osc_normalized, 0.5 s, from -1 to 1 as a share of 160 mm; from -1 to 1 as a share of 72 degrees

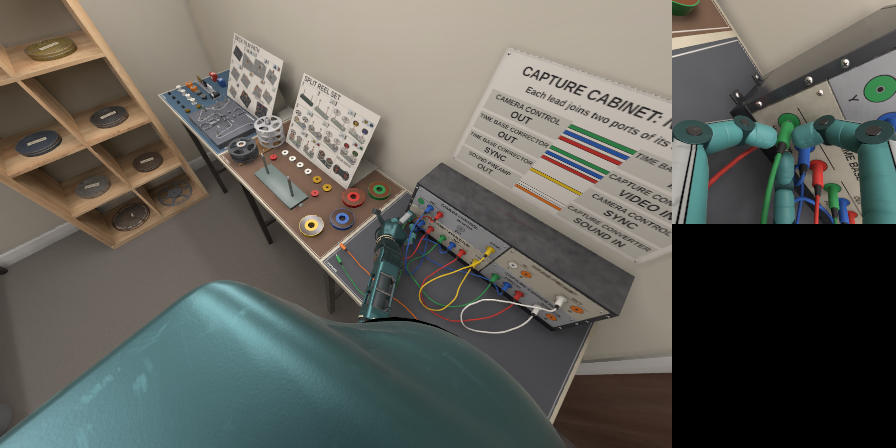R 605 180 915, 97 -7 -22, 4 -87 49, 17, tips 0 -16 136, 14 8 136, -16 9 136. Base. Camera 79 48 1614, 40 37 -84, 68 -73 0

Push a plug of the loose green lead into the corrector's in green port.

[0.013, 0.000, 0.000, -0.003, -0.026, 0.000, 0.81, 0.000, -0.019, 0.015, 0.023, 0.017, 0.025, 0.015, -0.008, 0.021, 0.000, 0.000, 0.000]
